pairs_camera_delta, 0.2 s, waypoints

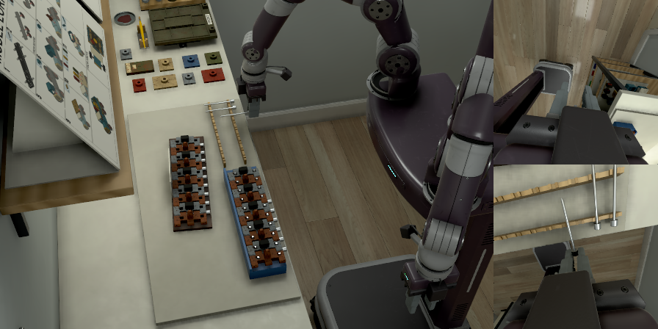R 17 -151 1919, -2 69 72, -20 -71 67, 11. L 351 280 1375, 0 69 73, -98 15 -14, 30. Base. Camera 1331, 0 -69 -72

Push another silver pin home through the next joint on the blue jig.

R: position x=+63 y=+32 z=-32 rotation rx=-0.1 ry=+0.3 rz=-0.4 grip=-11 | L: position x=+0 y=+0 z=+0 rotation rx=+0.1 ry=-0.1 rz=+0.1 | base forward=+0 left=+0 turn_left=+0.0
